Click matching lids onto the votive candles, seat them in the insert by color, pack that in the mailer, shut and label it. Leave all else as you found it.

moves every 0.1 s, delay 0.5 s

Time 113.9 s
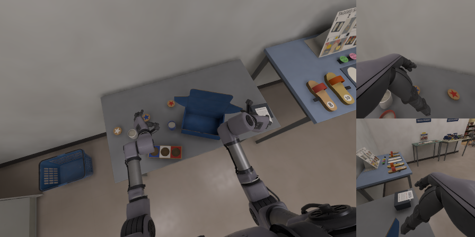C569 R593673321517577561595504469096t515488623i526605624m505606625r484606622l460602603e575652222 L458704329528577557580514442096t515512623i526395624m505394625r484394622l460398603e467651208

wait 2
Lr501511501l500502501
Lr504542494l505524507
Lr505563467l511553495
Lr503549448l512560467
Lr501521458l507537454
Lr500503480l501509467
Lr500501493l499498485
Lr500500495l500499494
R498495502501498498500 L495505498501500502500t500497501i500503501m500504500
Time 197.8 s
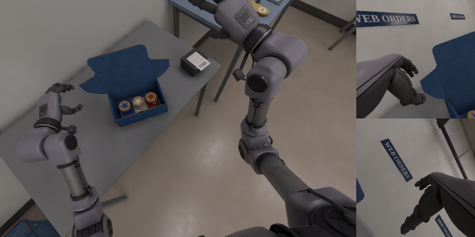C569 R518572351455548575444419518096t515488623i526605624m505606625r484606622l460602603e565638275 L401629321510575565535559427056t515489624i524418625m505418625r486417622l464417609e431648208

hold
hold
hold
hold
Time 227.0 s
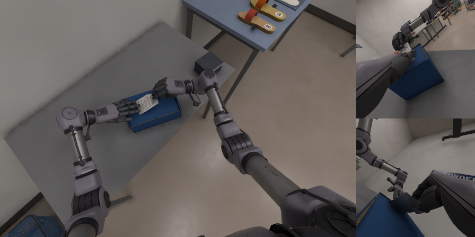C569 R475654335414548487454413483000t515543624i521553625m505554625r489550620l471550609e552637275 L435675316531594515415534460030t556396574i530357597m505346602r480355597l457382590e433640230

Rr500501500l500501500 L501507499m500503503r500502503
Rt500499500i500501500m500501500r500502500l500502500 Lm500504504l500499498
Rt500499500i500502500m500501500r500502500 Li500503503m500504505r500504505l500499498
Rt500497500i500503500m500503500r500504500l499504500 Lm500504504r500503504l500499497
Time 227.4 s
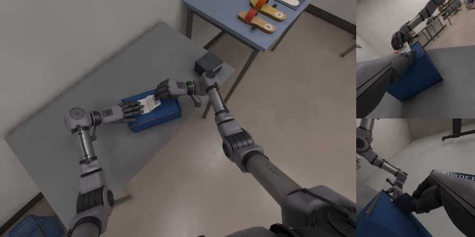C569 R476657336414548487454413483000t515542624i521553625m505554625r489550620l471550609e553636275 L437680317532593517416536460032t556396574i530355595m505344599r480354595l456379587e433640230

Rt500492500i501507500m500507500r499508501l498507500 Lm500504505l500499497
Rt500488500i501508500m500508500r499509501l498510500 Li500503503m500505505l500499497
Rt500488500m500505500r499508501l498508500 Li500504504m500504505l500499496
Rt500491500l499506500 Ll500498496
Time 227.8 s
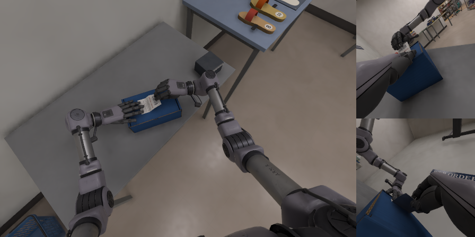C569 R476657336414549487454413483000t515541624i521554625m505555625r489551620l471551609e553636275 L437680317533593518416537461032t556396574i531355595m505344598r480353595l456378586e433640229

Lt499499500l499498495
R501500500t499498500r500501500 Lm500505506r500504504l500500501
R505500502t499500500 Li499505506m500506507l500501502
R510500503t499501500 Lt501500500l500502503
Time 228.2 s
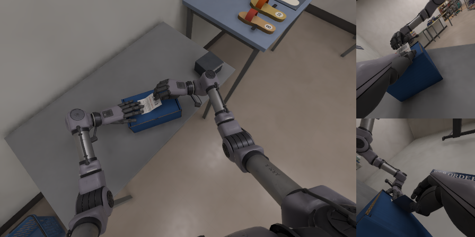C569 R476657336414549487454413483015t515532624i522562625m505562625r488560621l469560609e553636275 L437680317533593518416537461032t556396574i531355595m505344599r480353595l456377585e433640229

R514500505t499503500 Lt501500500i499504505m500507508r501507507l500502503
R516499506t499504499
R515499506t500504500 Lt499500500m500507509l500501501
R512500504 Lt501500500i499505506m500508509l500501501
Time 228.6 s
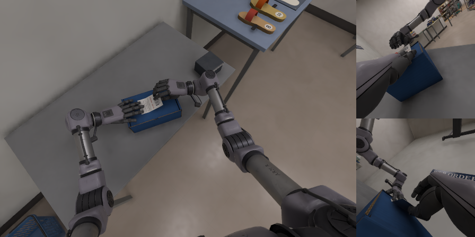C569 R476657336414549487454413483023t515525624i522564625m505563625r488563622l468564609e553636276 L437680317533593517416537461031t556396574i530355595m505344598r480353595l455376582e433640230

R511500503t501502500 L498506497t499500500m500508509
R511500503t500501500 Lm500509509r501506507
R507501501 Lt499500500m500508509r501506507
Lm500509509
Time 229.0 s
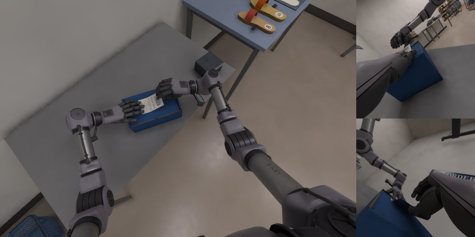C569 R481657338414549487454413483021t514528624i522564625m505563625r488563622l468564609e556635277 L437680317533593517416537461031t556396574i530356596m505345599r480354595l456378585e433640230

Li499505505r501507507
Lm500509509
Lr501507508
Li499504505m500509509r501507508
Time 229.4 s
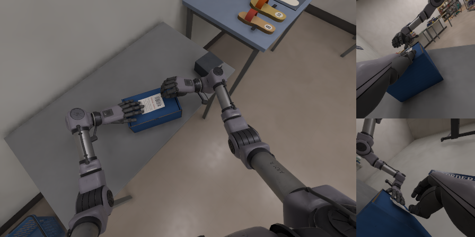C569 R486657339414549487454413483018t515530624i522564625m505563625r488563622l468564609e558634278 L438680317533593517416538461030t555396574i530357597m505345601r480355596l456378585e433640230

hold
R499501498 Lr501507507
Lm500509509
hold
R500500499 Lm500509510
Li499504504r501506507
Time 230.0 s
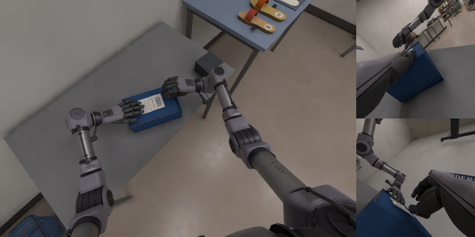C569 R486657339414549487454413483018t515530624i522564625m505563625r488563622l468564609e558634278 L438680317534593517416538461030t555396574i530357597m505346601r480355597l456378586e433640230

R506497501 L498503496
R516492505 L498495497m500509509
R527487509t500496500i500504500m500504500r500504500l499504500 L502490499m500508508
R535482512t500493500i501507500m500508500r499508500l498508500 L510489502i500501501m500508507r501505505
R539479514500499500500t500490500i501510500m500510500r499510500l498510500 L516494505i500497497m500505505r501504504
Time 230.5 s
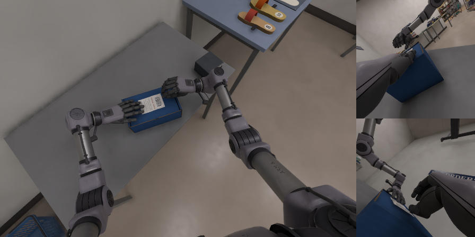C569 R486657339414549487454413483018t515530624i522564625m505563625r488563622l468564609e558635278 L438680317534593517416538461030t555396574i530357597m505346602r480355597l456378586e433640230

R544476516t500489500i501510500m500511500r499511500l498510500 L517502506i500496496m500501501r500496495
R542477516t500489500i501511500m500511500r499511500l498508500 L512509505m500498498r499494493
R534481513t500489500i501511500m500511500r499511500l498510500 L506514502m500498498r499494493
R520488507t500489500i501511500m500511500r499511500l498511500 L501509500
